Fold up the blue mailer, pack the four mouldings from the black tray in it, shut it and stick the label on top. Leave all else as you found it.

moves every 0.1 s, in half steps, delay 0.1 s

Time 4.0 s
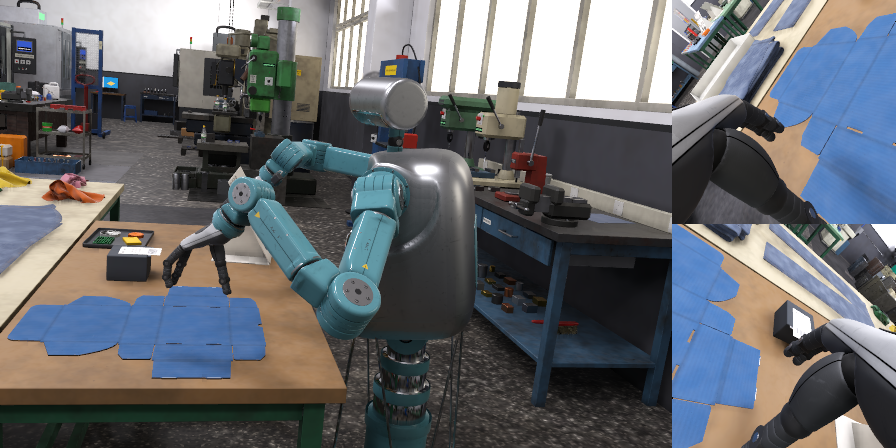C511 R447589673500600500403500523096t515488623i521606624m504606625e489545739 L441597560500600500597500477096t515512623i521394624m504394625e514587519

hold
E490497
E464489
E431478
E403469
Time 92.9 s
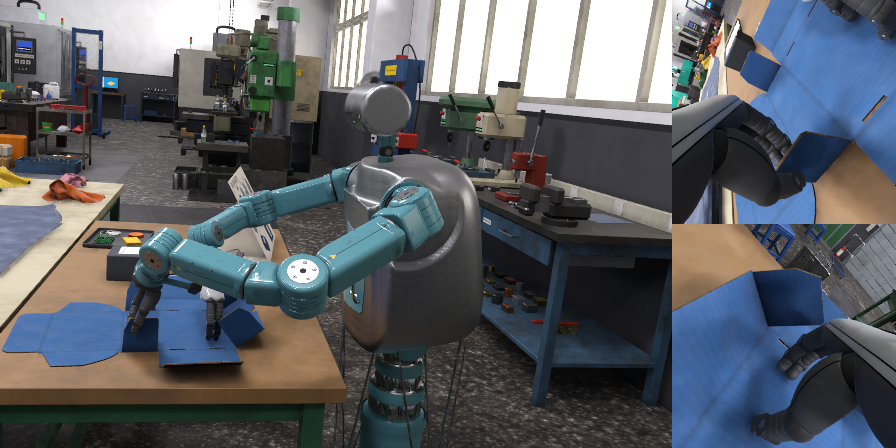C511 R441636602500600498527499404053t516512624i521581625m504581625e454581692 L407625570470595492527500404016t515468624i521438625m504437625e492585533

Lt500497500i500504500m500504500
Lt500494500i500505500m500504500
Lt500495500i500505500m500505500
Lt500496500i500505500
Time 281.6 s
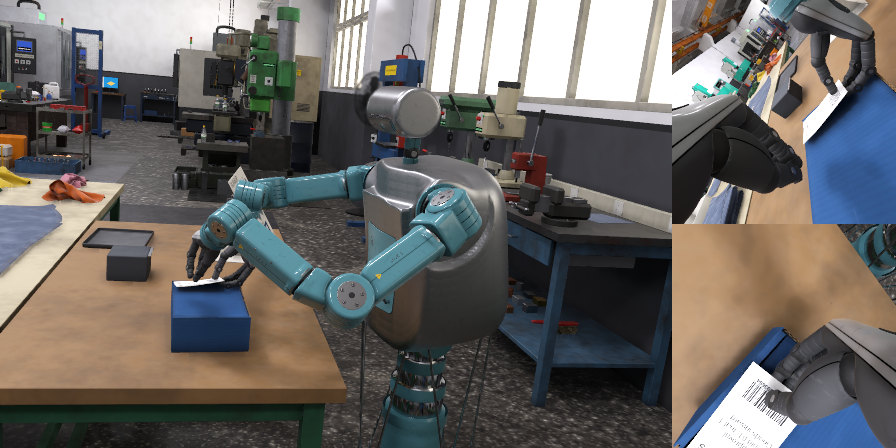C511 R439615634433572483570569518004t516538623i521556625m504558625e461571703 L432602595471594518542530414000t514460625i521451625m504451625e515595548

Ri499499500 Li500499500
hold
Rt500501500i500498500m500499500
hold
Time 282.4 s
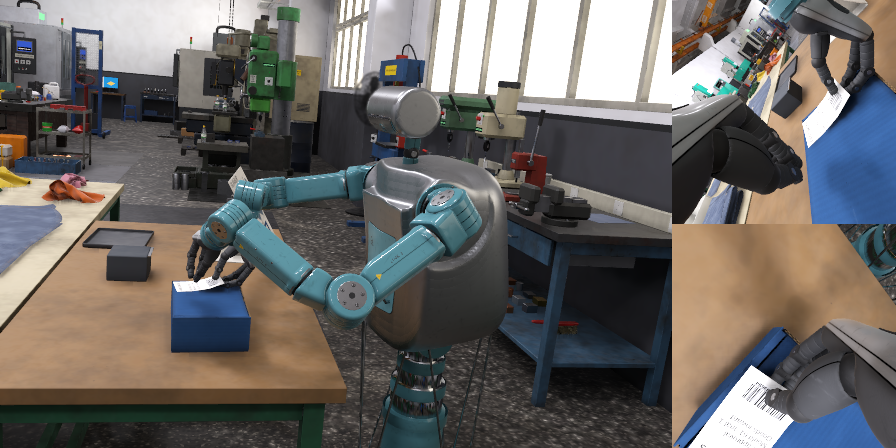C511 R439615634433572483570569518001t516540623i521554625m504556625e461571703 L432602595471594518542530414000t514461625i521451625m504451625e515595548

Li500499500
R500498500t500501500 Lt501495499
R495482496 Li500499500
R488462490
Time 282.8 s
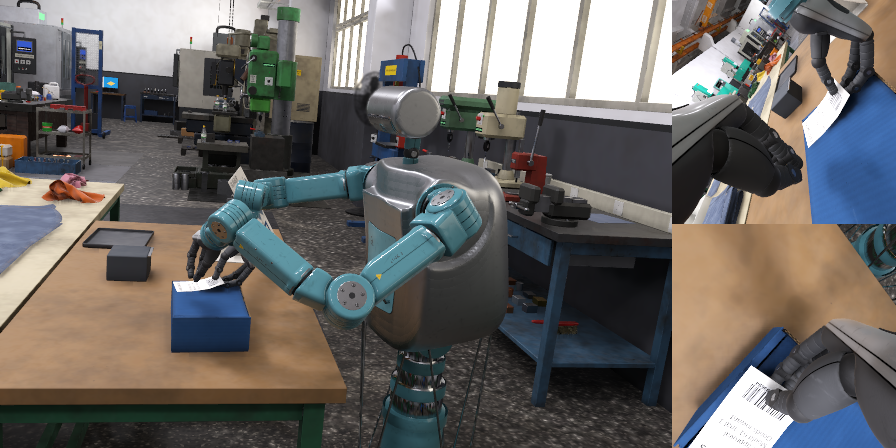C511 R439615634433572483570569518001t515539623i521554625m504556625e461571703 L432602595471594518542530414000t514461624i521452625m504451625e515595548

R488452484i500499500m500499500 Lt501496499
R491452481500502500500 Li500498500
R497464472500504500500 Lt500497499
R507474462500506500500m500499500
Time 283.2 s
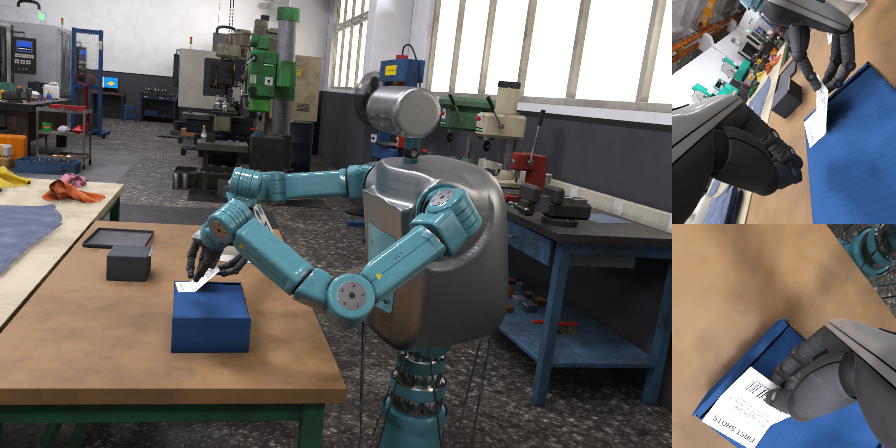C511 R437606631433572483570569518000t515540623i521554625m504555625e460566700 L432602595471594518542530414000t514460624i521452625m504451625e515595548

R516486451500510500500t500501500
R522494446500512500500e503484445
R521504454500510500500i500499500e504478457
R520512466499506502500m500499500e504486470 L499502502
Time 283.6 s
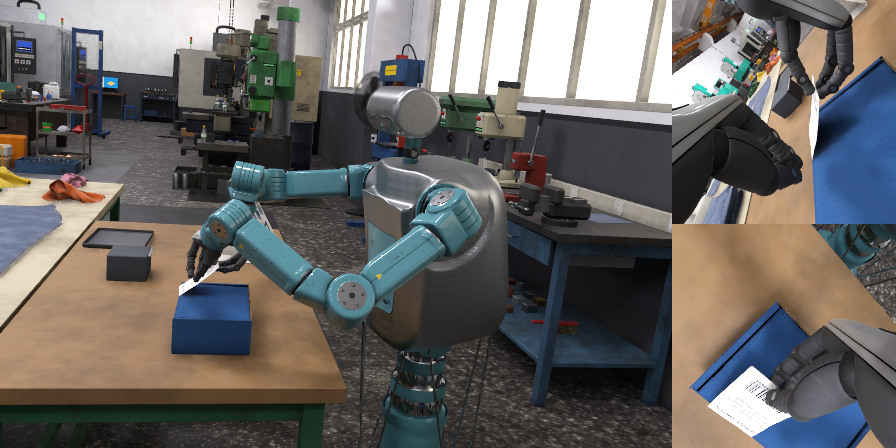C511 R439603622432572488571569514000t515540624i521554625m504555625e460563689 L432602595471594518542530414000t514461624i521451625m504451625e515595548

R518520482499504502500 L491520516
R518530495t500502500 L482540532
R516536502i500498500 L483536531
R515534504t500502499
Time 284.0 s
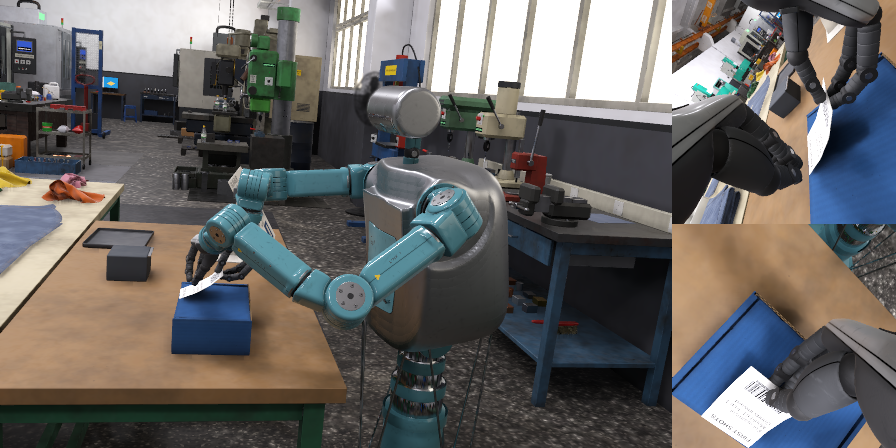C511 R443607617431572490571570511000t515540624i521553625m504554625e461563685 L431606598471594519542530414000t514461624i521451625m504451625e514596550

R518532503t500502499m500498499
R518534503t500503499i499498499m500498500
R510524501
Li501498500
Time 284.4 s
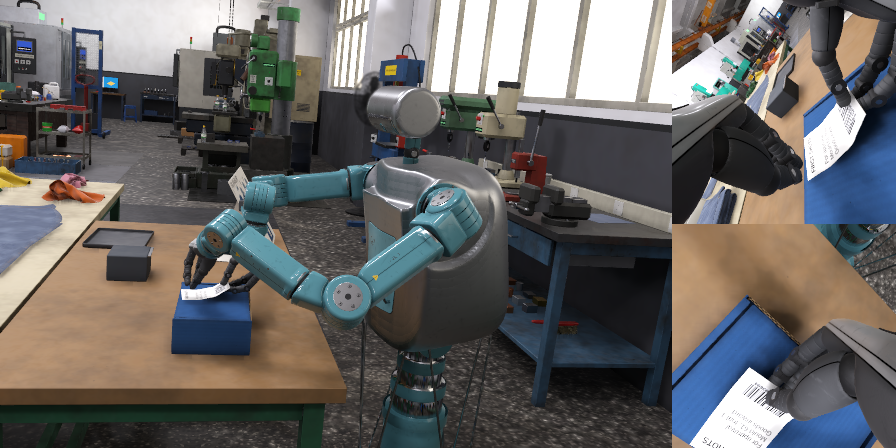C511 R446613618431572490571570511000t515540624i521553625m504554625e462567686 L430608600471594518542530414000t514461624i521451625m504451625e514597552

R502500499i500498499 Li501498500
L500500500
Li500498500
Li500498500
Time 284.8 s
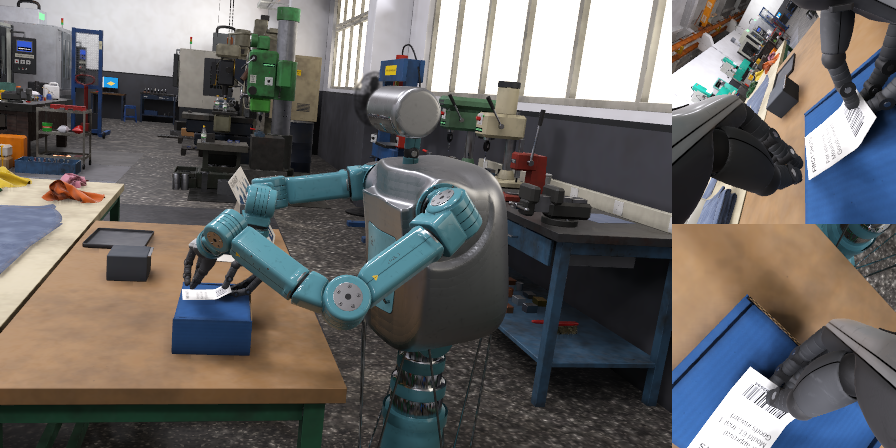C511 R447615618431572490571570511000t515540624i521553625m504554626e462568686 L430608600471594518542530414000t514461624i522452625m504451625e514597552

Li500498500
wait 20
Lt500497498
hold
Lt500496499
